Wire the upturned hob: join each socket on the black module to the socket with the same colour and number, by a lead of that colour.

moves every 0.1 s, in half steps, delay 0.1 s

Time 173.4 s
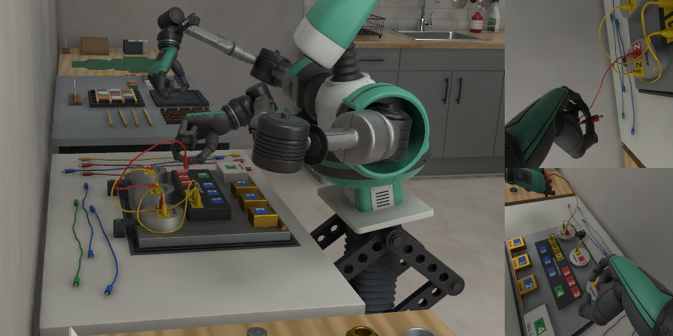C517 R458605752544590497442526423011t517528607i517566608m506543574r490540566l479539560e519590804 L470618643462562431589504455001t518466606i519444608m507455563r490457556l478458551e519587581

hold
hold
B500497500
B499491500
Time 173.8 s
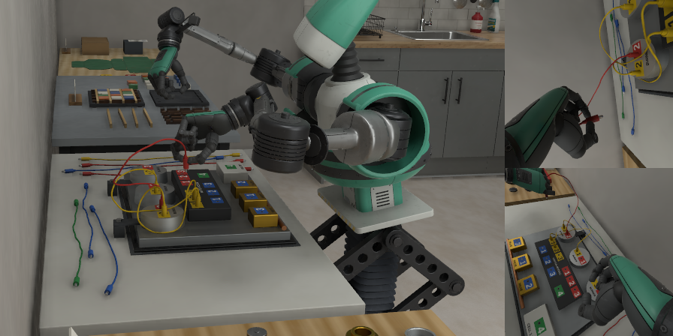C517 R458605752544590497442526423011t517528607i517566608m506543574r490540566l479539560e519590804 L470618643462562431589504454001t518466606i519444608m507455564r490457557l479458552e519587581

B497484500
B496477500
B495471500
B494465500
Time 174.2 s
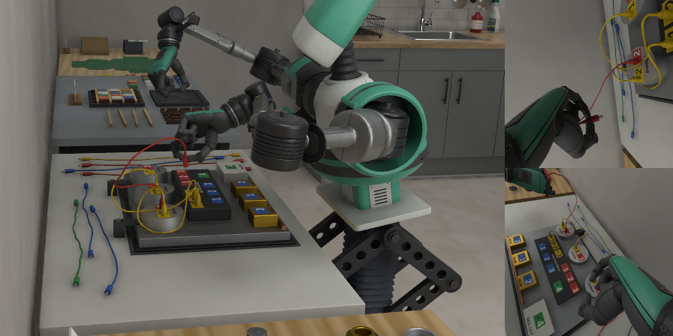C517 R457605759544590497442526423011t517528607i517566608m506543574r490540566l479539560e518590813 L470618650462562431589504454001t518466606i519444608m507455564r490457557l479458552e518587590

B494460501
B493455501
B493452500
B492449500
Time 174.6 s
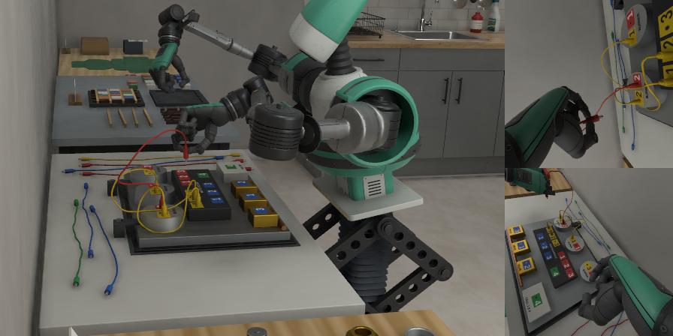C517 R455605777544590497442526422011t517528607i517566608m506543574r490540566l479539560e516590832 L468618668462562431589504455001t518466606i519444608m507455564r490457557l479458552e517588609

B492447500
B491446500
B491446500
B491447501
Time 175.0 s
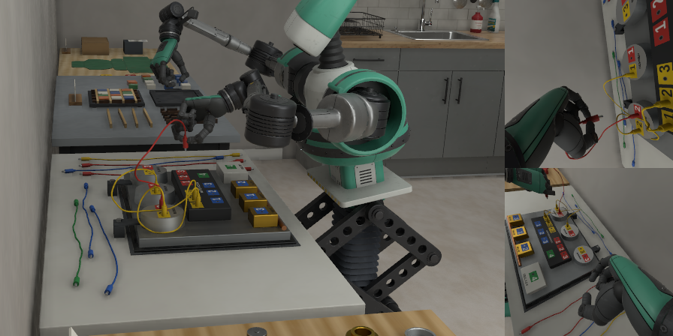C517 R453605800544590497442526422011t517528607i517566608m506543574r490540566l479539560e514590855 L466618691462562431589504455001t518466606i519444608m507455564r490457557l479458552e515588632

B492449501
B493452500
L501500498 B493455500
B493459500
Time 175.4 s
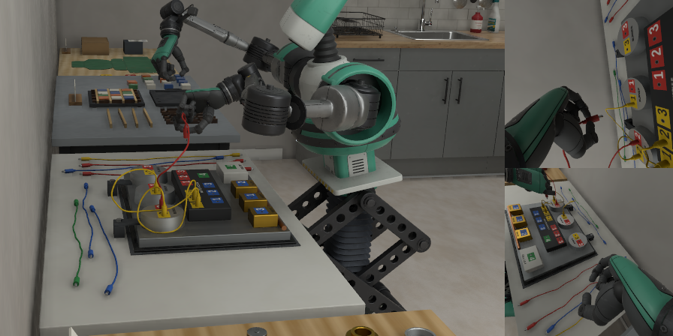C517 R451605822544590497442526422011t517528607i517566608m506543574r490540566l479539560e512590876 L464618713462561431589504455001t518466606i519444608m507455564r490457557l479458552e513587653

B494464500
B496470500
B497477500
B497483500
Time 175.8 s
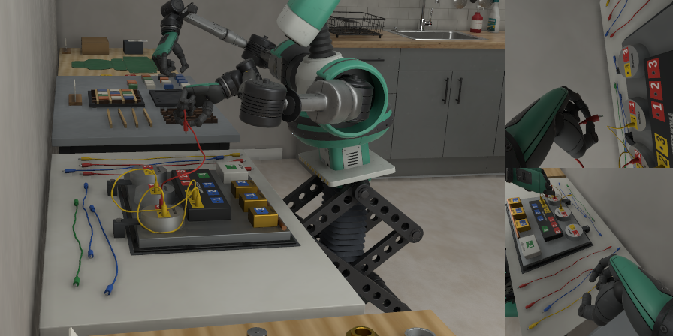C517 R450605837544590497443526422011t517528607i517566608m506543574r490540566l479539560e510590889 L463618728462561431589504455001t518466606i519444608m507455564r490457557l479458552e511587666

B498490500
hold
hold
hold
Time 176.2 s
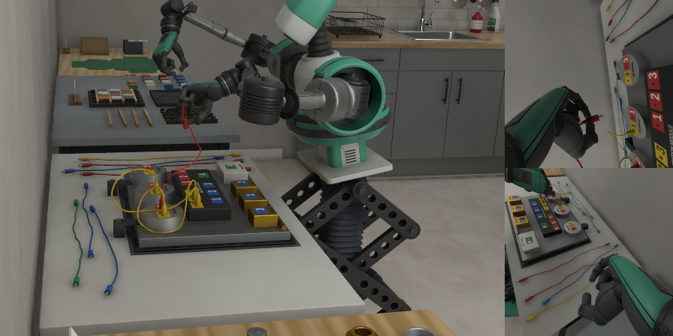C517 R450605840544590497443526422011t517528607i517566608m506543574r490540566l479539560e510590892 L462618731462561431589504455001t518466606i519444608m507455564r490457557l479458552e511587669

hold
hold
hold
hold
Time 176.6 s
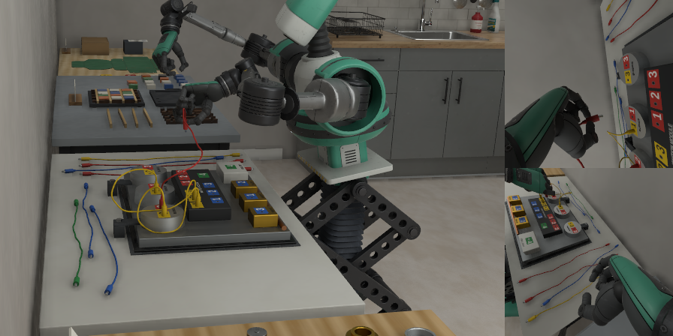C517 R450605840544590497443526422011t517528607i517566608m506543574r490540566l479539560e510590892 L462618731462562431589504455001t518466606i519444608m507455564r490457557l479458552e511588669

L505496507
L510500516
L507538513
L501580503
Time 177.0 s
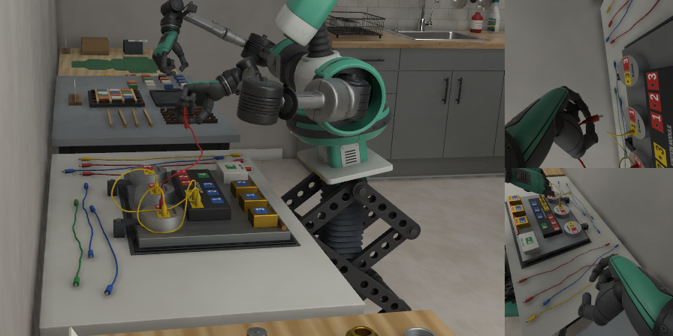C517 R450605840544590497443526422011t517528607i517566608m506543574r490540566l479539560e510590892 L463618733462561431589504455001t518466606i519444608m507455564r490457557l479458552e510589671

L497594492t499496498m500500501r500501500
L494584486e506532492
L494562486e509518491
L494538490
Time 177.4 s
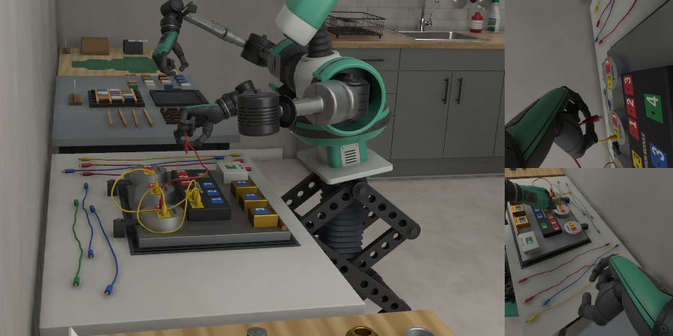C517 R449605840544590497443526422011t517528607i517566608m506543574r490540566l479539560e510590892 L463637731462561431589504455001t517466606i519444608m507455564r490458557l479458552e510596669

L498518495
hold
hold
hold
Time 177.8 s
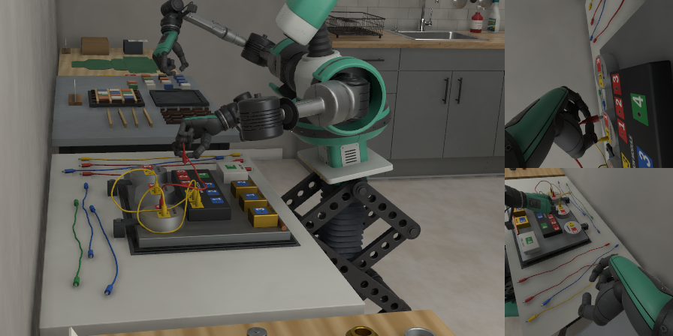C517 R450605840544590497443526422011t517528607i517566608m506543574r490540566l479539560e510590892 L462641730462561431589504455001t517466606i519444608m507455564r490458557l479458552e511597669

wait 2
L500498500
hold
L500498500
hold
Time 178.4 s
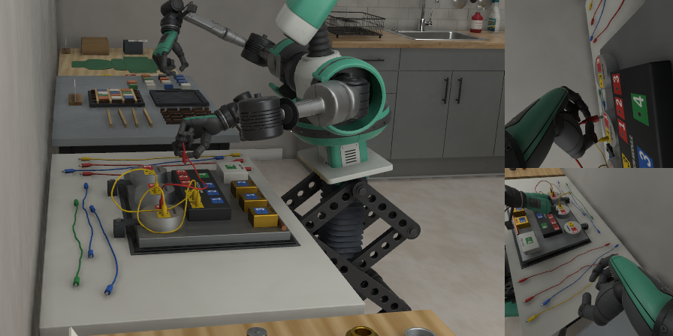C517 R450605840544590497443526422011t517528607i517566608m506543574r490540566l479539560e510590892 L462640730462562431589504455001t517466606i519444608m507455564r490458557l479458552e511597669

hold
L502520501495500506500
L503542504489500512500
L503542504490500511500
L501528503494498508500
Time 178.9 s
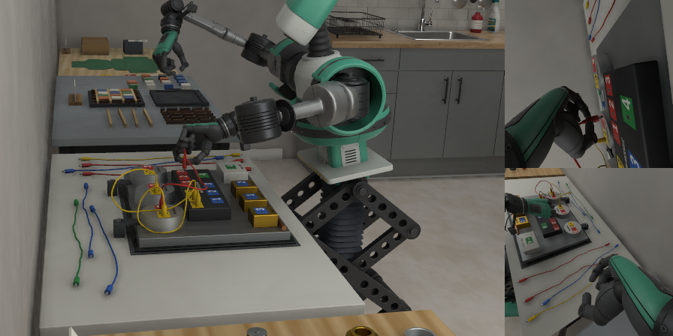C517 R450605840544590497443526422011t517528607i517566608m506543574r490540566l479539560e510590892 L462646730459555428589507455001t517466606i519444608m507455565r490458557l479458552e509600672

L502520501
L502516501499500502500
L500510500
L500506500
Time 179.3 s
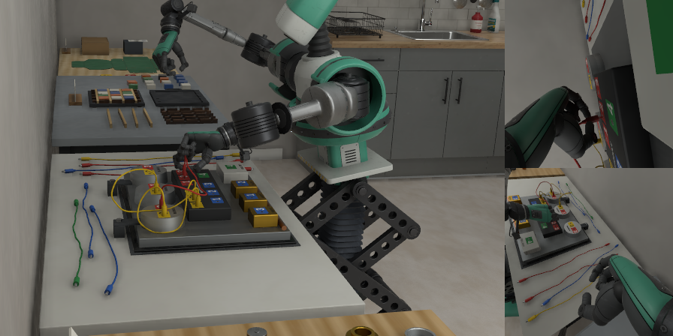C517 R450605840544590497443526422011t517528607i517566608m506543574r490540566l479539560e510590892 L463650731458553427589508455001t517466606i519444608m507455565r490458557l479458552e508602673

L500504500
hold
Lt502496499i501506497m500500499
Lt502495498i501506496r499499499
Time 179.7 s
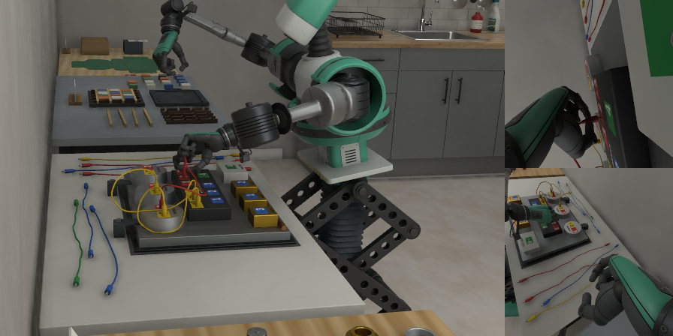C517 R450605840544590497443526422011t517528607i517566608m506543574r490540566l479539560e510590892 L462650731458554427589508455001t517466606i519444608m507455564r490458557l479458552e508603673

L501502498t502492497i502509495
L501506498504500502500t502484492i503515490m500500501r500500501
L500512500509500505500t504475484i505522482r500501501
L503518499511502505500t505473481i505525479m499500500r500500499
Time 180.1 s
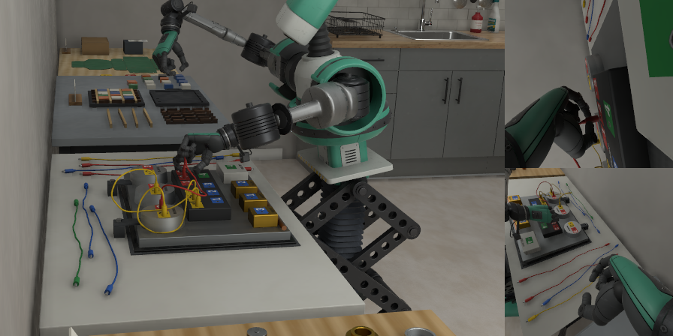C517 R450605840544590497443526422011t517528607i517566608m506543574r490540566l479539560e510590892 L463651731457555428589511455001t516465606i519444608m507455564r490458558l479458552e509603672

L501520498509502505500t506473481m500500499e505506494
L500520500509500505500l500500499e502506496
L500520500509500505500m500500499
L498520499t506474481
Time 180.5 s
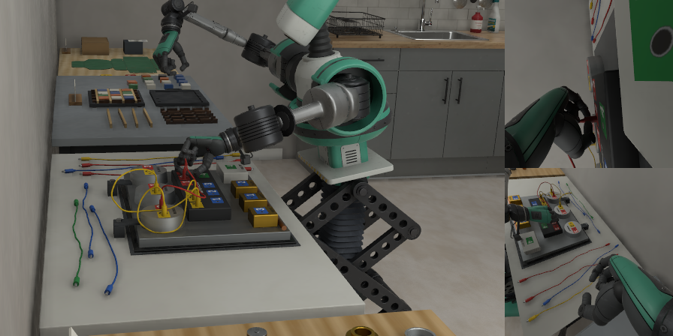C517 R450605840544590497443526422011t517528607i517566608m506543574r490540566l479539560e510590892 L463653731454557432588518456000t514464605i518444608m506455563r490457556l478458551e510604671

L498520499
hold
hold
L496520498
L496522498
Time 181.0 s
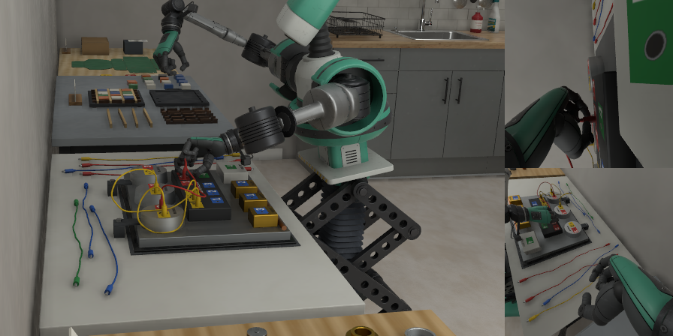C517 R450605840544590497443526422011t517528607i517566608m506543574r490540566l479539560e510590892 L463653731454558433588519456000t513463605i518443608m506455563r490457556l478458551e510605671

L498510499
L500496500498500499500t507481488i505522485
L500494500t503493497i502509496
Lt499500500i500499500
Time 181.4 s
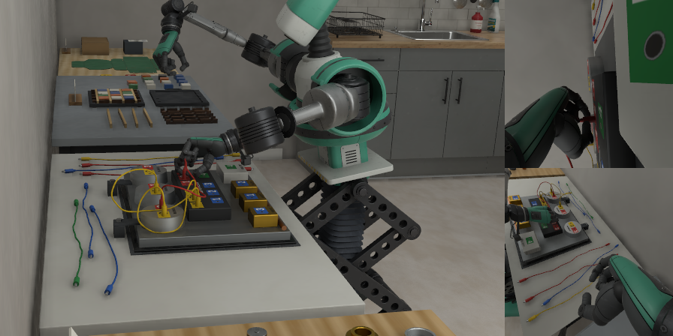C517 R449606840544590497443526422011t517528607i517566608m506543574r490540566l479539560e510591892 L463653731454558433588518456000t513463605i519443609m506455563r490457556l478458551e510605671

Lt499501499
L501498498t499502499i499497500
Lt499503499i499498499
Lt500506501i499493499m500500502r500501501l500501501
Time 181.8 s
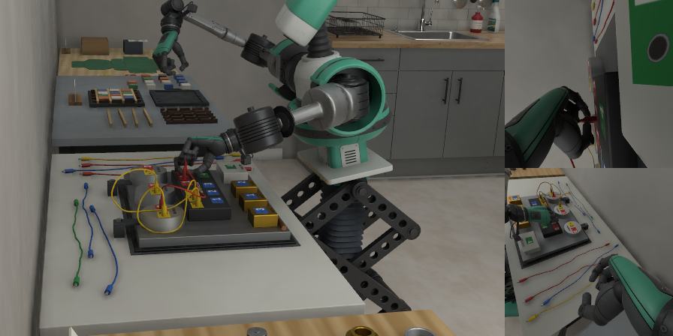C517 R450605840544590497443526422011t517528607i517566608m506543574r490540566l479539560e510590892 L463652731454557432588518456002t512465605i518441609m506455563r490457556l478458551e510605671

Lt503506501i499492499m500501505r500502504
Lt504504501i499494499m500500506r500501504l501502505
Lt504502501i500498500m500500506r500501507l501501504
L502498501i500501500m500500506l501502504
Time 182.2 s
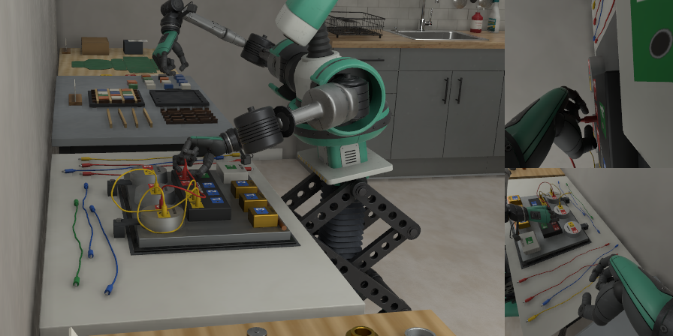C517 R450605840544590497443526422011t517528607i517566608m506543574r490540566l479539560e510590892 L463652731454557432588518456012t515471606i517433608m506456568r490459560l478460554e510604671

L504492509m500501505r500501505l500501504
L509482518t501500500r500500502l500500504
L516466531r500500502
L520450539504504497500e480486526
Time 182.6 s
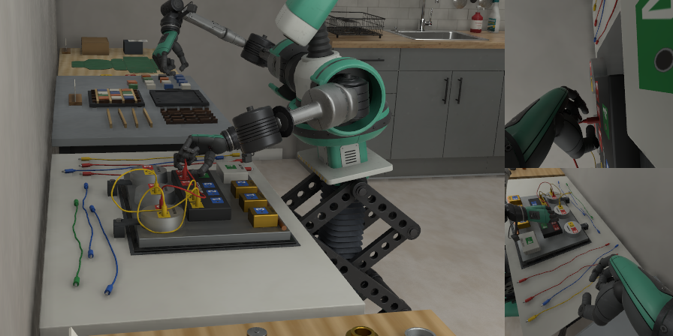C517 R450605840544590497443526422011t517528607i517566608m506543574r490540566l479539560e510590892 L464650733454557432588518456012t517472606i517434608m506457574r490460565l478461559e508604673

L521436542513512491500e494474504
L520430539522520484500
L528440550531530475500
L537458568536536469500
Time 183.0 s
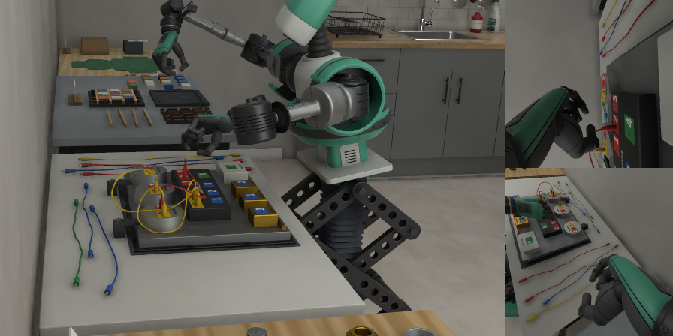C517 R450605840544590497443526422011t517528607i517566608m506543574r490540566l479539560e510590892 L469637743453568445584517449011t517472606i517434608m506457574r490460566l478461560e509600671

L546476586537538463500
L550490597538542456500e501514503
L551502602538542452500e495522509
L552508605537542449500e490532520
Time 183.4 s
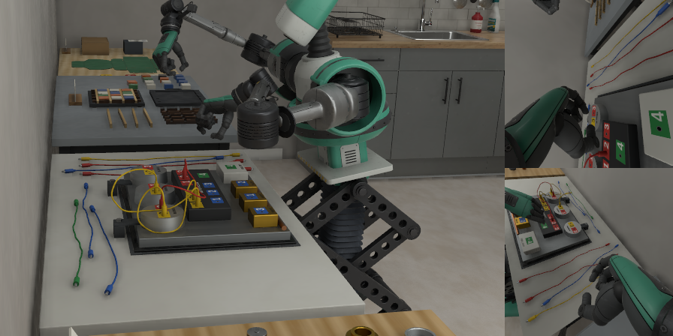C517 R450605840544590497443526422011t517528607i517566608m506543574r490540566l479539560e510590892 L479633763465591479570511430011t517472606i517434608m506457574r490460566l478461560e509603672

L552518605534542446500
L550528604531542444500
L549542601525540441500
L546558595522538439500
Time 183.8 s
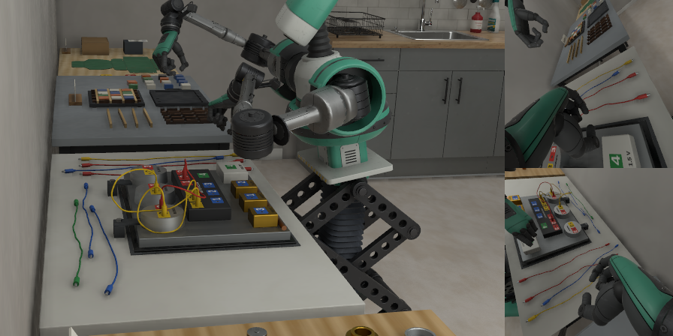C517 R450605840544590497443526422011t517528607i517566608m506543574r490540566l479539560e510590892 L491638786501600507549505413011t517472606i517434608m506457574r490460566l478461560e505612681

L539578583519536440500
L533592568516534443500
L523598548508526457500
L512592529505516473500
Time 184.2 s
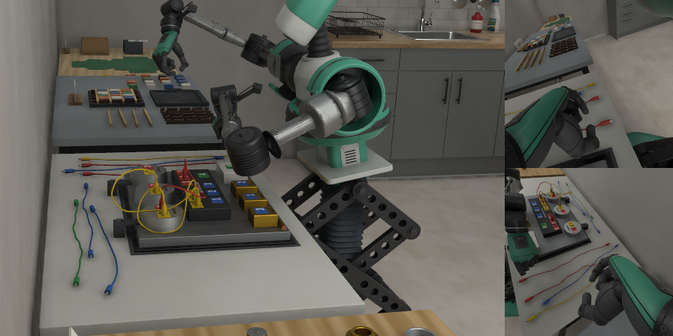C517 R449605840544590497443526422011t517528607i517566608m506543574r490540566l479539560e510590892 L501653803544589513527500404011t517472606i517434608m506457574r490460566l478461560e505628694

L507572513
L505548503
L501522498
hold
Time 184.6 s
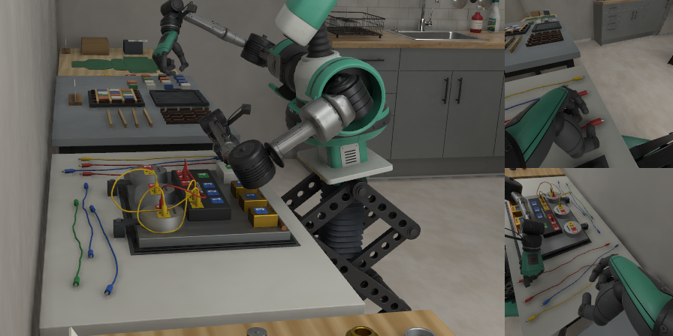C517 R450605840544590497443526422011t517528607i517566608m506543574r490540566l479539560e510590892 L502666805552585511522500402011t517472606i517434608m506457574r490460566l478461560e508633697

L500502500
hold
hold
hold
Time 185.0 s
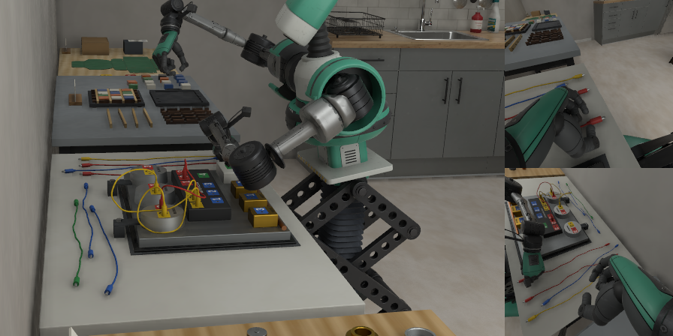C517 R450605840544590497443526422011t517528607i517566608m506543574r490540566l479539560e510590892 L502667805551585512522500403011t517472606i517434608m506457574r490460566l478461560e508633697

L502500501
L504502502
L507504504501498498500
L507504504
L507506504
L505506503
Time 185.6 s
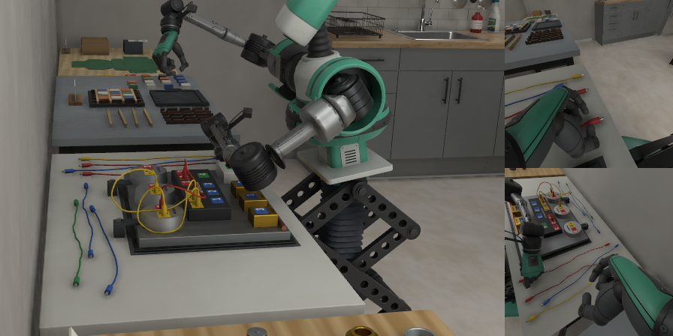C517 R450605840544590497443526422011t517528607i517566608m506543574r490540566l479539560e510590892 L503668806552584512523500403011t517472606i517434608m506457574r490460566l478461560e509634697

L505506503500498500500
L502508501
L500510500
L500510500
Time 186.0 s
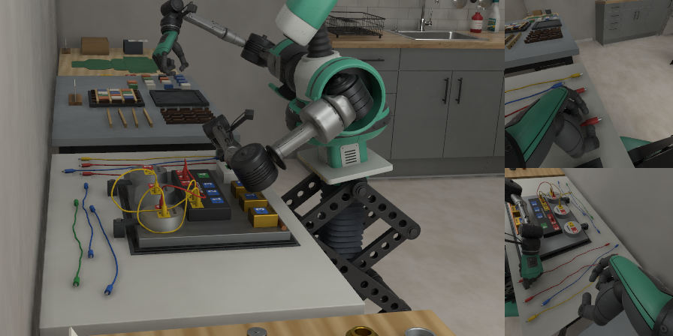C517 R450605840544590497443526422011t517528607i517566608m506543574r490540566l479539560e510590892 L504670806552584513524500403011t517472606i517434608m506457574r490460566l478461560e509635697

L500510500
L500510500
L500510500
L500512500
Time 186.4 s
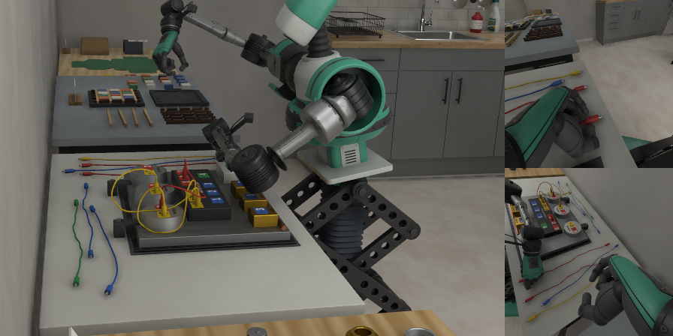C517 R450605840544590497443526422011t517528607i517566608m506543574r490540566l479539560e510590892 L504672806552584513524500403011t517472606i517434608m506457574r490460566l478461560e510636697

L501498498
L501498498
hold
hold
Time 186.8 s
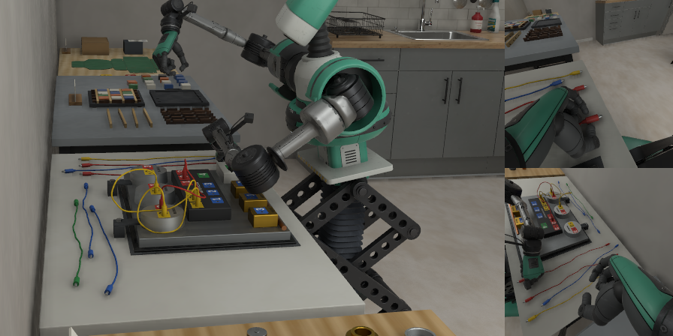C517 R449605840544590497443526422011t517528607i517566608m506543574r490540566l479539560e510590892 L504672806552584513524500403011t517472606i517434608m506457574r490460566l478461560e510636697

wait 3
L500502500t500497500i500503500
Lt500495500i501505500
hold
Li501505500
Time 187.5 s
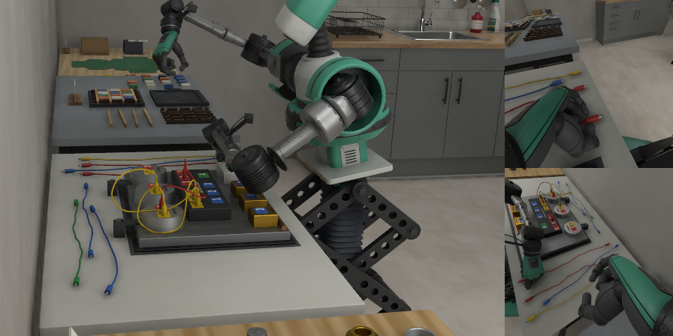C517 R450605840544590497443526422011t517528607i517566608m506543574r490540566l479539560e510590892 L504672806552584513524500403007t518469606i518437608m506457574r490460566l478461560e510636697

Li500505500
Lt500499500i500505500
Lt499498500i500505500
Lt500501500i500501500
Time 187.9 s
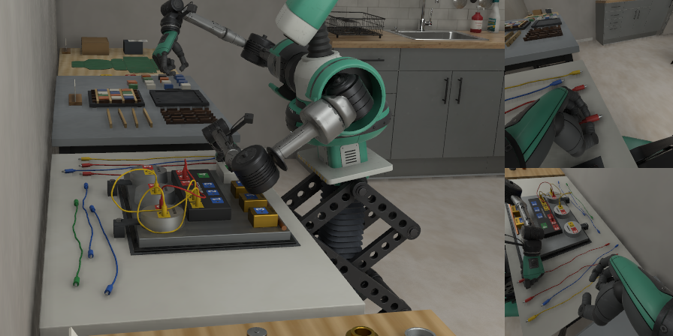C517 R450605840544590497443526422011t517528607i517566608m506543574r490540566l479539560e510590892 L504672806552584513524500403002t518467606i518442608m506457574r490460566l478461560e510636697

Lt500498498i500503498m500500499r500500499l501500499
Lt501494497i501505496m500500497r500500497l501500497
Lt501492496i502507496
Lt501496498i501504498m500500497r500500497
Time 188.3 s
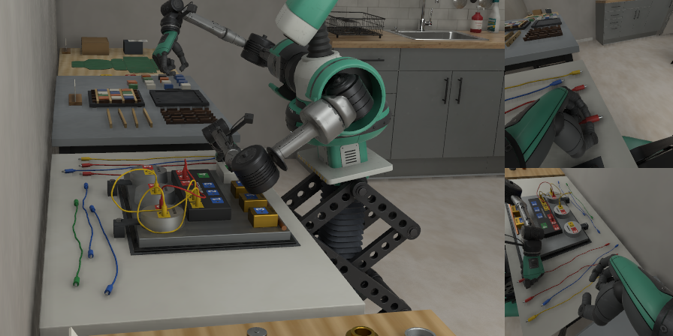C517 R450605840544590497443526422011t517528607i517566608m506543574r490540566l479539560e510590892 L504672806552585513524500403000t518466605i519444607m506457572r490460564l479461558e510636697

Lt500495498i501505498m500500497r500500497l501500498
Lm500500497l501500498
Lm500500497r500500497l500500498
Lt500497499i500504498m500500497r500500497l500500498
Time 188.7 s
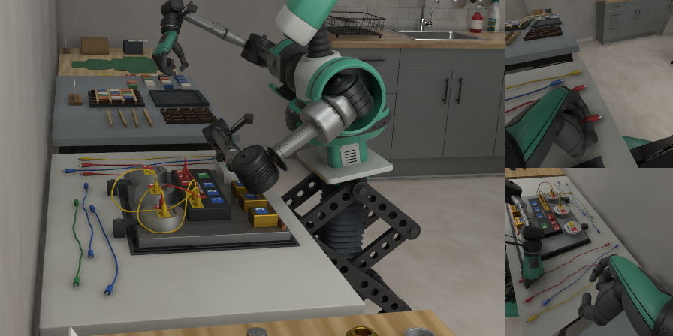C517 R450605840544590497443526422011t517528607i517566608m506543574r490540566l479539560e510590892 L504672806552585513524500403000t518465605i519444607m506457568r490460561l479461555e510636697

Lt500498500i500503499m500500497l500500498
Lr500499498l500499498
Lt500497499m500499498
Lt501496498i501505498r500499498l500499499
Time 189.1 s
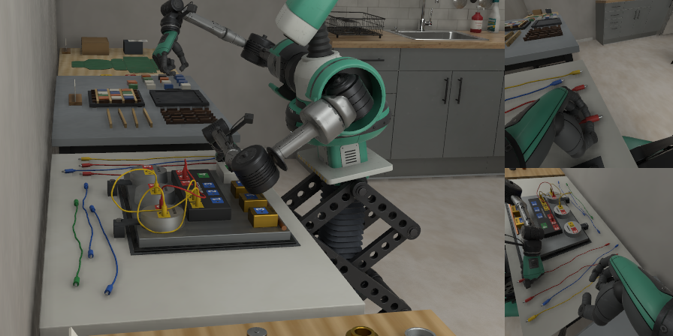C517 R450605840544590497443526422011t517528607i517566608m506543574r490540566l479539560e510590892 L504672806552584513524500403001t518466606i519443608m506457565r490459558l479460553e510636697

Lt501495498m500499498r500499498l500499499
Lt501494497i501506497
Lt500497499i500504499r499499499l500499499
L500494500i500503499r499499500
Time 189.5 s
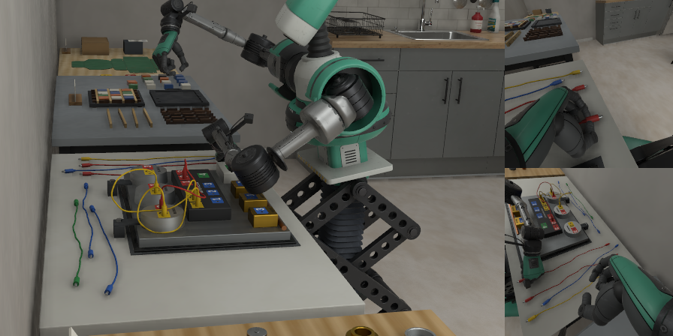C517 R450605840544590497443526422011t517528607i517566608m506543574r490540566l479539560e510590892 L504672806552584513524500403001t518465606i519444607m506455563r490458557l478459552e510636697

L501478498499500502500m500500501
L500450496498496508500r500499500
L494420490495490518500
L486402479491482531500
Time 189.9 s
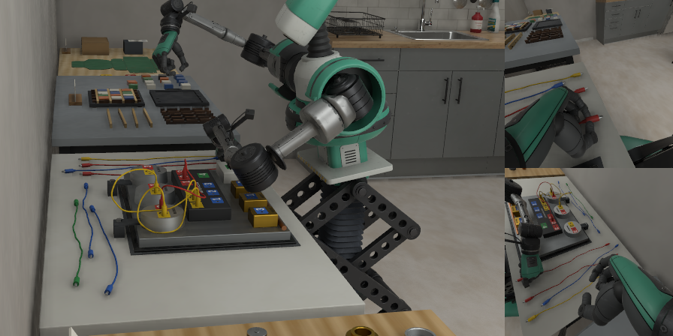C517 R449605840544590497443526422011t517528607i517566608m506543574r490540566l479539560e510590892 L504665806548587513526500403001t518466606i518444608m506455564r490458557l478458551e507631695

L480398465486474545500t501496498i501505497
L470406449480468553500t500495498i501506497m500500499
L460418437476466553500t501494497
L452434426473464554500t501493497i502507496
